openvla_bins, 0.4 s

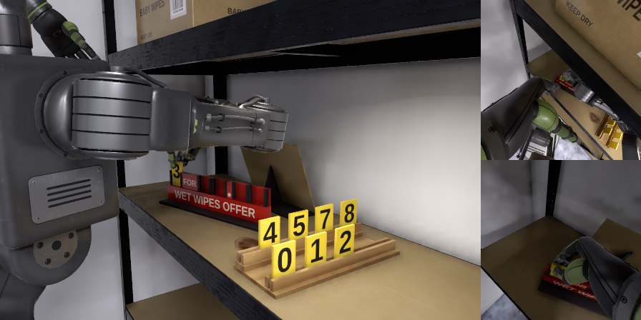R -179 10 1082, -28 85 44, 66 -17 73, 0, tips 15 38 124, 24 53 126, 6 53 125, -10 43 56, -22 42 51. L -325 -223 862, 71 67 -21, -4 -26 -96, 96, tips 15 12 123, 21 -106 124, 4 -106 125, -13 -107 122, -28 -104 102. Base. Camera 318, -1 -98 -18

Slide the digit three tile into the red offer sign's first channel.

128 128 129 128 128 128 19 126 109 135 130 140 131 129 139 133 128 128 128 128 128 128 128 128 128 128 128 128 255 128 128 128 128 128 128 128 128 128 128 128 128 128 128 128 128 128 128
